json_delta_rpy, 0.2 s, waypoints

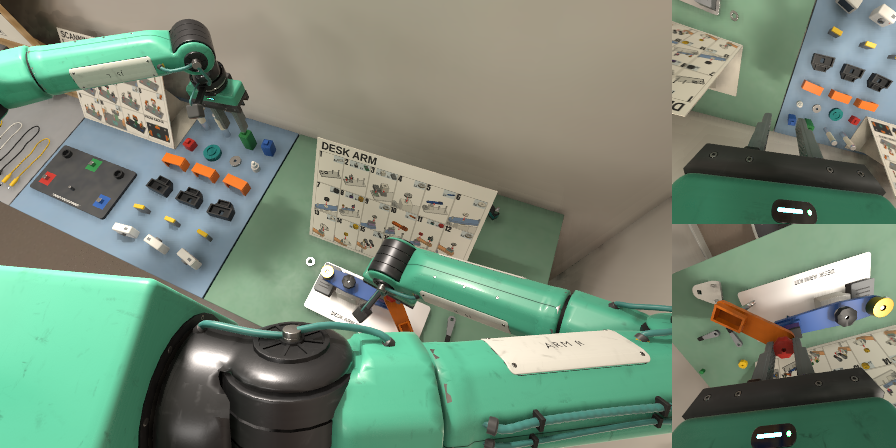R 296 -335 161, 1 0 -100, 43 90 0, 26. L 621 47 321, 0 0 -100, 19 98 0, 37. Base. Camera 89 -326 968, 41 15 -90, 11 -99 -11

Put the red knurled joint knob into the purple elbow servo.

{"right": {"position": {"x": 1.1, "y": 1.2, "z": -3.9}, "rotation": {"roll": 0.6, "pitch": -0.3, "yaw": -29.0}, "grip": 0.00}, "left": {"position": {"x": 0.5, "y": 0.0, "z": 0.1}}, "base": {"forward": 0.1, "left": 0.1, "turn_left": 0.0}}
